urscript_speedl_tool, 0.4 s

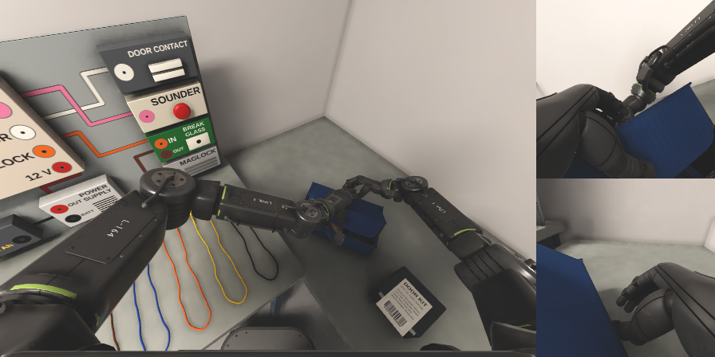R 285 608 438, -65 75 -10, -29 -13 95, 18, tips 12 24 104, 18 55 105, 4 55 105, -10 56 102, -23 57 92. L 239 523 316, 56 82 13, -54 48 -69, 63, tips 15 0 104, 18 -77 105, 3 -76 105, -11 -76 103, -23 -77 91. Base. Head 0 50. Camera 666, 0 77 64, 100 0 0

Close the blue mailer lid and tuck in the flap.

speedl(in_tool([0.000, 0.000, 0.000, 0.00, 0.00, 0.00]), a=5) # right
rq_move(194) # right
set_thumb([0.000, 0.000, 0.000]) # right
set_index([0.000, 0.000, 0.000]) # right
set_middle([0.000, 0.000, 0.000]) # right
set_ring([0.000, 0.000, 0.000]) # right
set_little([0.000, 0.000, 0.000]) # right
speedl(in_tool([-0.005, 0.038, 0.039, -0.29, -0.06, 0.04]), a=5) # left
rq_move(100) # left
set_thumb([-0.002, -0.002, 0.000]) # left
set_index([0.000, 0.000, 0.000]) # left
set_middle([0.000, 0.000, 0.000]) # left
set_ring([0.000, 0.000, 0.000]) # left
set_little([0.000, 0.000, 0.000]) # left
set_base([0.000, 0.000, 0.000])
set_head([0.00, 0.00])
